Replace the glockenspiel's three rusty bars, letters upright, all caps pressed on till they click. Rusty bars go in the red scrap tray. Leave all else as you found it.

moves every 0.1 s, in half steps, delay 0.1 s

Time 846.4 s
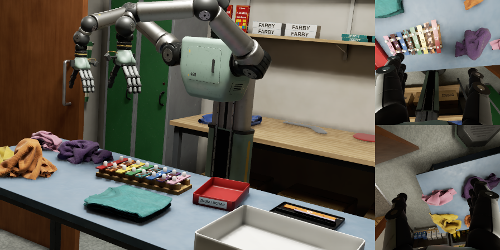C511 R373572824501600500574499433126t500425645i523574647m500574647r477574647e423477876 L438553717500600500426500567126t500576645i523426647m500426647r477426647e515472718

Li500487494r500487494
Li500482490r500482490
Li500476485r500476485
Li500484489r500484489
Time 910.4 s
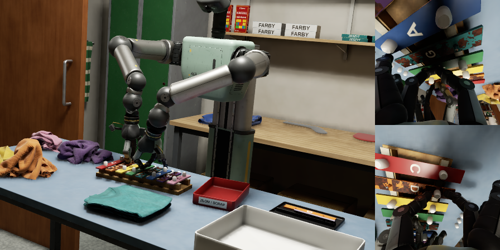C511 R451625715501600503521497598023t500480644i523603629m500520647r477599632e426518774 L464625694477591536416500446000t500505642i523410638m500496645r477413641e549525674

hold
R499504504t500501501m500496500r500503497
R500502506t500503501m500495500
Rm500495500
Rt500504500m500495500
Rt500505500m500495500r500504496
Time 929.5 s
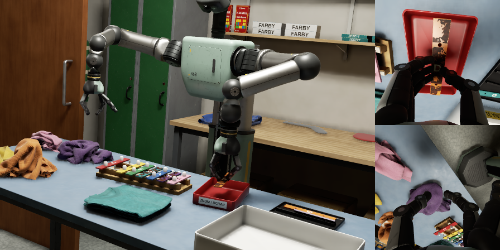C511 R396594792500600500592500539024t500478645i523602629m500520647r477602629e404507863 L541619662501600500594499467010t500513642i523485645m500485645r477485645e606517678

hold
hold
L499516496
L497532491
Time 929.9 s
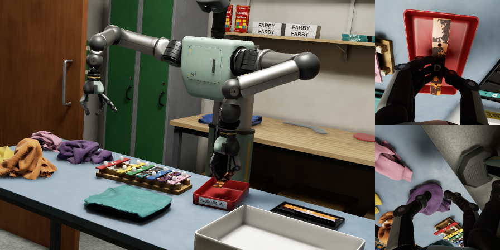C511 R396594792500600500592500539024t500478645i523602629m500520647r477602629e404507863 L541619662500600500594500467010t500513642i523485645m500485645r477485645e605518677

L497544492
L501544497
Re499502496 L503540501e495526497
L503530501499500503500
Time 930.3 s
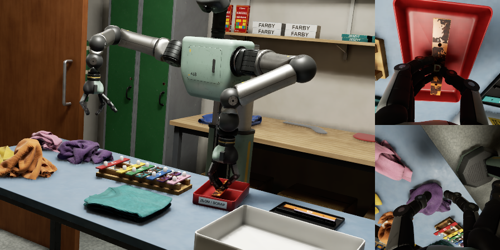C511 R395594792500600500592500539024t500478645i523602629m500520647r477602629e404507863 L540629660501600500594499467010t500513642i523485645m500485645r477485645e603522676

L503524501
L501518502
L501510502
hold
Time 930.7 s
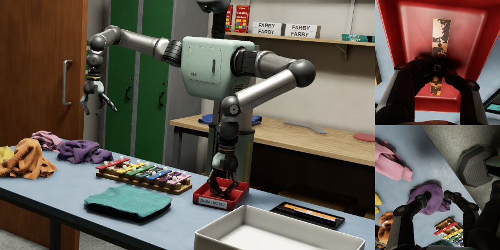C511 R396594792500600500592500539024t500478645i523602629m500520647r477602629e404507863 L540634660500600500594500467010t500513642i523485645m500485645r477485645e602524676

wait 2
Lt500470481i500518492m500518492r500518492
L501496502t500485493i500507497m500507497r500507497
L501494502t500506501i500495500m500495500r500495500
Lt500514503i500490501m500490501r500490501
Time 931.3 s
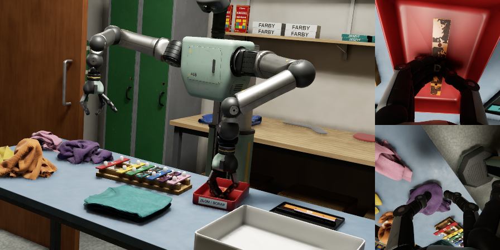C511 R396594792500600500592500539024t500478645i523602629m500520647r477602629e404507863 L540634660500600500594500467011t500513642i523485646m500485645r477485645e602524676

Lt500516503i500489501m500489501r500489501
Lt500512503i500492501m500492501r500492501
Lt500505501i500497500m500497500r500497500
hold
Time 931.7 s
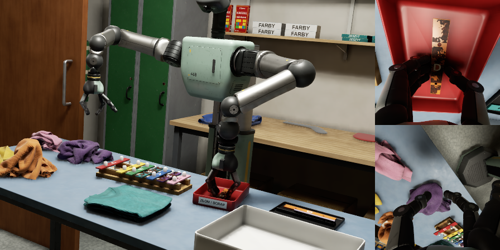C511 R396594792500600500592500539024t500478645i523602629m500520647r477602629e404507863 L540634660500600500594500467034t500526645i523475646m500475646r477475646e602524676

L501494502
L501478502
L501460502
L503448501
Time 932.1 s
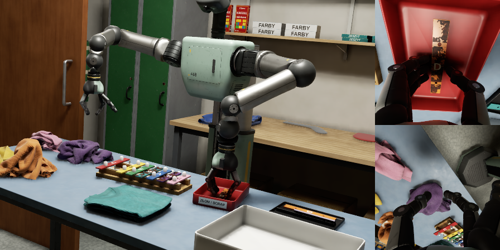C511 R395594792500600500592500539024t500478645i523602629m500520647r477602629e404507863 L540632660500600500594500467034t500527645i523475646m500475646r477475646e603524676

L504442501500496500500
L517434494500486500500
L539434491500474500500
L572458482500460500500
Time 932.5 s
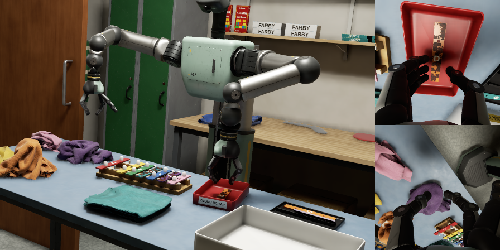C511 R395594792500600500592500539024t500478645i523602629m500520647r477602629e404507863 L541620660499600500596501471034t500527645i523475646m500475646r477475646e608520678

L599486475500450500500
L612498469498446501500
L614500470496448499500
L612500470489448499500
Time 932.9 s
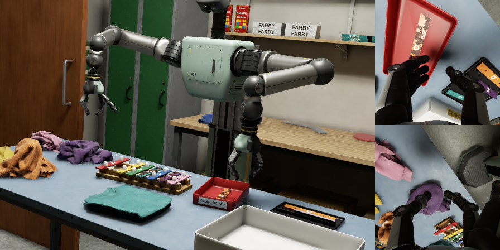C511 R396594792500600500592500539024t500478645i523602629m500520647r477602629e404507863 L563614654499600499599501510034t500527645i523475646m500475646r477475646e628523691

L612500470485446501500
L612498470487446500500e557522561
L612498470492448501500e542518549
L614498468501446502500e529506535
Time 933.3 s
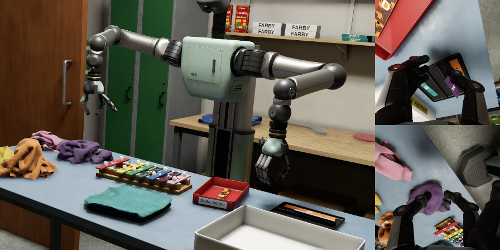C511 R396594792500600500592500539024t500478645i523602629m500520647r477602629e404508863 L588615647500600490588504548034t500527645i523475646m500475646r477475646e641528704

L609502467510448505500e513486513
L599524473512450504500e499484496
L577546478509456503500
L544554487505470503500
